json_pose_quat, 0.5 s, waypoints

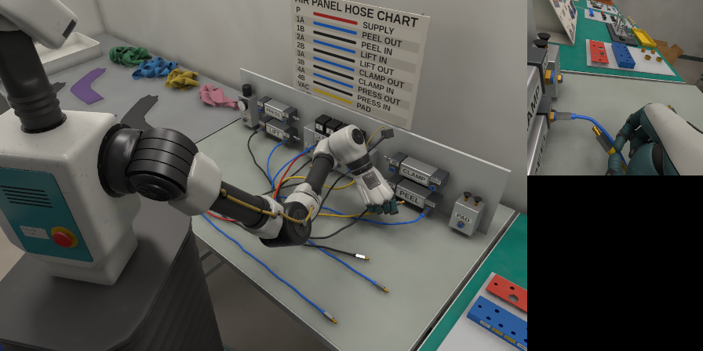R 390 -586 53, 17 -30 -94, -87 -49 0, 0, tips 17 38 107, 19 55 108, 7 45 62, -10 44 56, -22 42 50. Base. Camera -466 -503 854, 74 23 -63, 23 -97 -7
{"arm": {"position": [0.390, -0.586, 0.053], "rotation": [0.089, 0.851, -0.495, 0.151], "gripper": 0.000, "thumb": [0.017, 0.038, 0.107], "index": [0.019, 0.055, 0.108], "middle": [0.007, 0.045, 0.062], "ring": [-0.010, 0.044, 0.056], "little": [-0.022, 0.042, 0.050]}, "base": [0.000, 0.000, 0.000]}

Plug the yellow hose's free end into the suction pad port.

{"arm": {"position": [0.355, -0.651, 0.052], "rotation": [0.047, 0.915, -0.386, 0.108], "thumb": [0.019, 0.052, 0.098], "index": [0.022, 0.042, 0.101], "middle": [0.007, 0.044, 0.062], "ring": [-0.010, 0.043, 0.055]}}
